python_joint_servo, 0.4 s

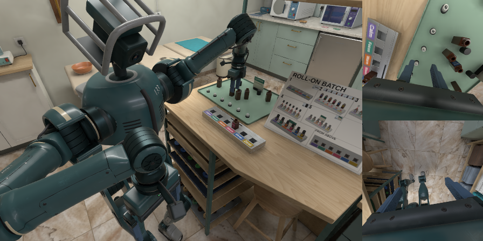R joints 113 53 -91 120 -70 98 -112, 366 -199 232, 0 0 -100, 0 -100 0, 110. L joints 135 30 98 103 52 56 58, 135 628 127, 1 -2 -100, 9 100 -2, 42. Torso joints 439. Base. Camera 580 -348 685, -53 60 -60, 77 64 -4
right.servo_j([1.967, 0.933, -1.592, 2.089, -1.215, 1.709, -1.963])
right.gripper.move(0.110)
left.servo_j([2.358, 0.517, 1.712, 1.794, 0.910, 0.982, 1.011])
left.gripper.move(0.042)
torso.move(0.439)
base.move(0.000, 0.000, 0.000)

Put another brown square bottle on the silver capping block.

right.servo_j([1.968, 0.933, -1.592, 2.088, -1.215, 1.710, -1.964])
left.servo_j([2.352, 0.818, 1.606, 1.398, 0.882, 1.115, 1.125])
